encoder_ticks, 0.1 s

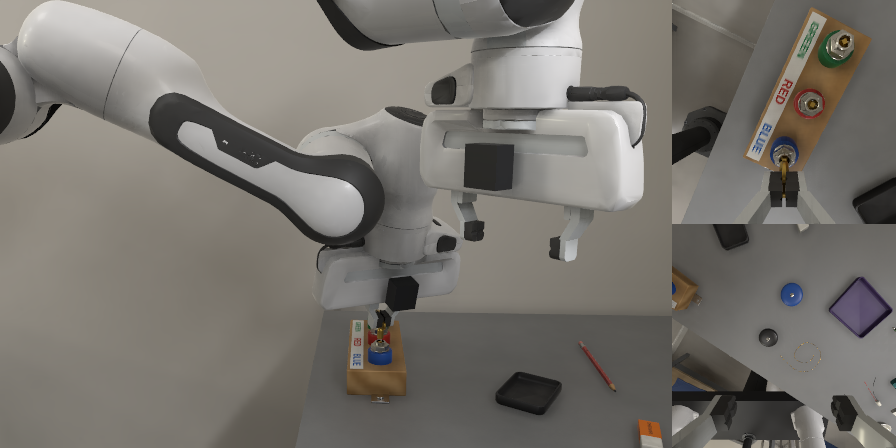R joints 8 5 5 105 0 70 13, 632 -227 271, 0 0 -100, 0 -100 0, 80. L joints 29 44 0 71 -15 69 109, 725 44 99, 7 25 -97, 96 -27 0, 3. Camera 186 -541 381, 61 77 -19, 79 -62 0
2143,2106,2104,3239,2043,2847,2200,80,2377,2544,2045,2861,1872,2837,3291,3

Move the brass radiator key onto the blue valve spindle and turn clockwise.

2143,2106,2104,3239,2043,2847,2200,80,2378,2546,2045,2865,1872,2829,3293,0
